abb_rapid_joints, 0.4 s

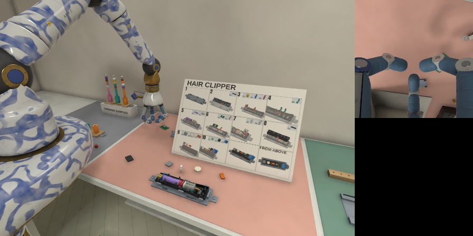R joints -3 51 -14 99 20 36 -4, 521 -65 58, -5 2 -100, 94 -34 -5, 20, tips 0 -20 132, 15 9 131, -15 9 132. Torso joints 579. Base. Camera -147 -520 467, 81 40 -44, 44 -90 -2
MoveAbsJ [-2.5,50.7,-14.4,99.3,20.4,35.7,-4.3], vmax, fine, tool0;
g_MoveTo 20.2;
Set_thumb [0.0,-19.5,131.7];
Set_index [15.4,8.8,131.4];
Set_middle [-14.8,8.6,131.6];
Set_torso [578.8];
Set_base [0.0,0.0,0.0];

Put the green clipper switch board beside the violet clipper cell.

MoveAbsJ [-4.3,57.3,-21.0,88.1,28.5,40.3,18.5], vmax, fine, tool0;
g_MoveTo 20.3;
Set_thumb [0.0,-18.5,132.5];
Set_index [15.5,9.4,132.9];
Set_middle [-16.0,9.3,132.7];
Set_base [0.0,-0.1,0.0];
